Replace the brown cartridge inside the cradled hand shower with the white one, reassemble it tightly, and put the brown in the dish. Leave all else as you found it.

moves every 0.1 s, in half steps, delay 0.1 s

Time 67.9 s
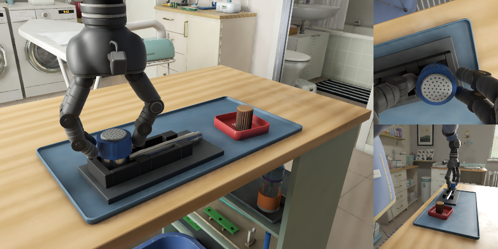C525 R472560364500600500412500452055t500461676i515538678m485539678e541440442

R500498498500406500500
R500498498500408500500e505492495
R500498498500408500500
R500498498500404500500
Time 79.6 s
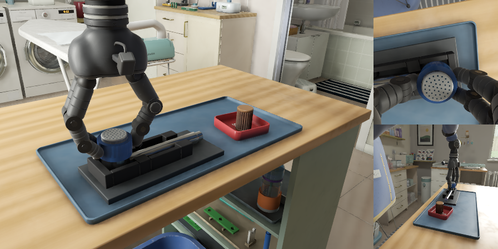C525 R472561364499600500409499458044t500466676i515533678m485532678e540444445

R500502494500516498500
hold
hold
R500500494500502500500t500524492i500483496m500482495
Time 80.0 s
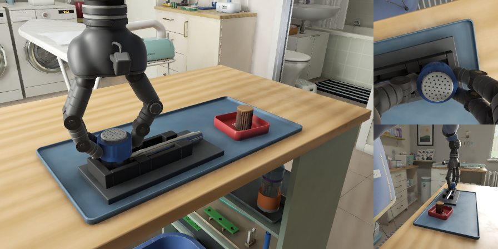C525 R472561364500600500407500463044t500466676i515533678m485532678e540445445

R500500494500498500500t500508498i500494499m500494499
Rt500499500i500501500m500501500
R500496494t500498500i500502500m500502500
R501482496t500498500i500503500m500503500
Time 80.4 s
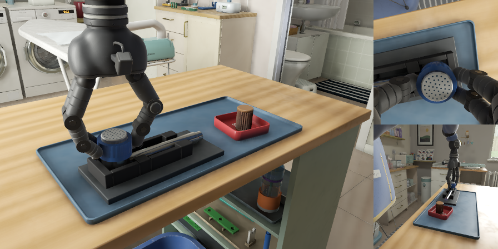C525 R472561364499600500408499461047t500464677i515534678m485533678e540445445

R499462496t500497500i500504500m500504500e512476491
R500432498t500489500i500512500m500512500
R501410498t500481500i500519500m500519500e531448484
R501406498t500479500i500521500m500522500e544426468
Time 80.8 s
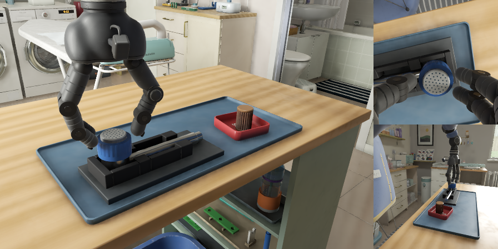C525 R472550364500600500407499462064t500456677i515542678m485542678e545437443

R499414496e544426462
R499434496e531452474
R500458498
R500480500
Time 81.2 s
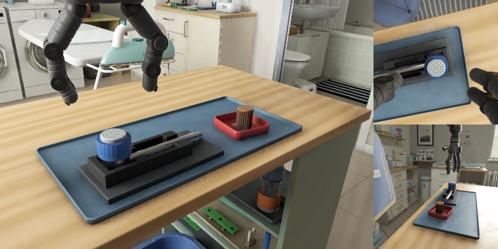C525 R472534363500600500408500462099t500439677i515560678m485560678e553425437

hold
hold
hold
hold
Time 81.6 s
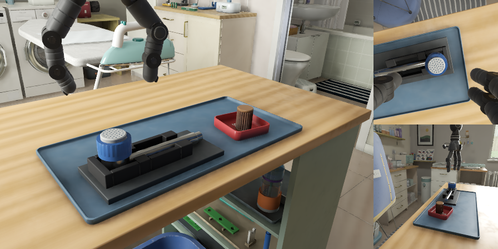C525 R472533364500600499408500462099t500438677i515560678m485560678e553425437

hold
hold
hold
hold
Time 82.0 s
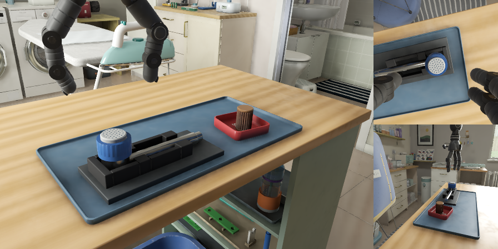C525 R472533364500600500408500462099t500438677i515560678m485560678e553425437

hold
hold
hold
hold
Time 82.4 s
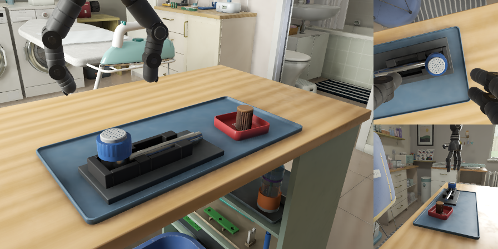C525 R472533364500600500408500462099t500438677i515560678m485560678e553425437

done
